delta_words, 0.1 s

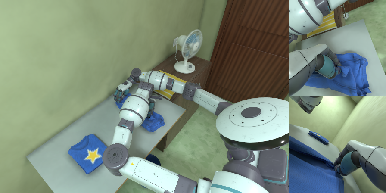R -207 937 949, -39 83 -40, -58 -56 -59, 0, tips 21 46 153, 29 61 154, 4 59 154. L 26 929 799, -12 91 -39, -26 -40 -88, 0, tips 22 -52 151, 32 -69 155, 6 -65 153. Camera 970, 0 69 73, 100 0 0

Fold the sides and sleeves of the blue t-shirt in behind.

R right 1 up 1 away 1 tipaway 2 tipright 2 open 2t501496498i500513500m501517501 L right 1 away 2 tipaway 3 tipright 1 open 5t500509500i497492499m500488500
